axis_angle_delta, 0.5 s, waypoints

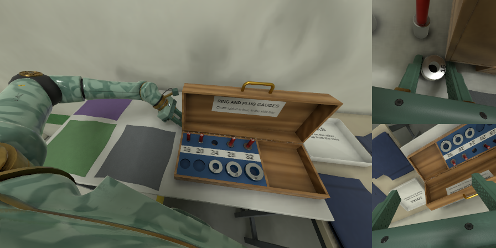R 295 -199 500, 12 1 -99, 0 100 1, 110. L 493 196 21, 17 -64 -75, -97 -25 0, 36. Base. Head 23 52. Camera 145 29 483, 57 24 -78, 39 -92 0

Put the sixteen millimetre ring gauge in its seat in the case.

right position: 0.0 0.0 0.0
left position: -1.7 3.0 1.5; rotation: 0.04 -0.02 -1.00 1.5; gripper: 2.5
head: -0.1 0.1
